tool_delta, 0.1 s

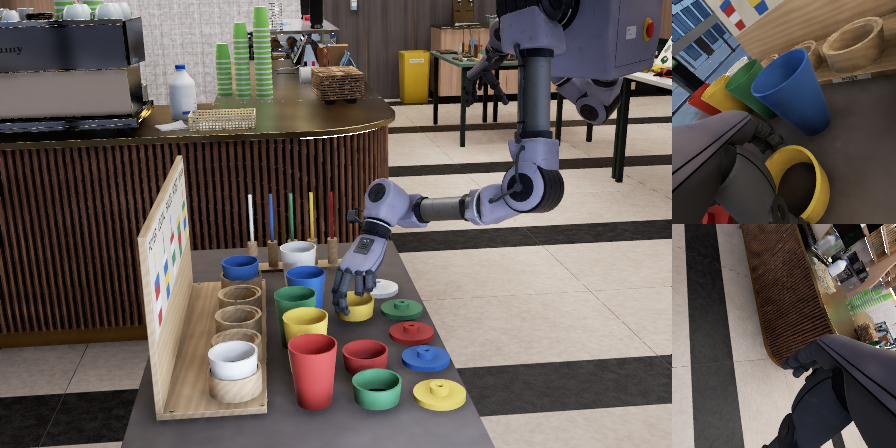R 410 335 2169, 28 95 14, -70 10 71, 96, tips 15 -12 123, 26 105 124, 5 106 125, -16 106 122, -40 102 103. L 24 639 1502, 0 100 0, 57 0 82, 76, tips 15 -1 124, 25 -92 125, 5 -91 125, -11 -40 66, -27 -38 60. Base. Camera 670, -1 30 95, 100 2 0

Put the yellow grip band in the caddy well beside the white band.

R500500500 L500500500500500500485t500492501i500502501m500500500r500499499l500500499 B500500500
